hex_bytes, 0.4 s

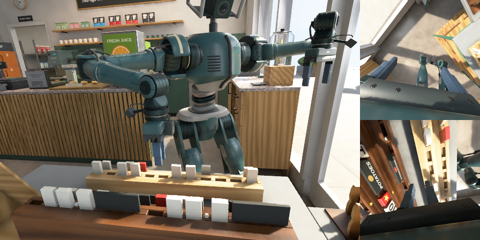R -70 272 499, 0 100 -1, 16 1 99, 26. L 518 108 750, 0 100 0, -91 0 -42, 110. Base. Camera 414, -1 30 95, 100 5 0

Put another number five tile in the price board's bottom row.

6819CF90B800800800C42800800800800800800000800800800
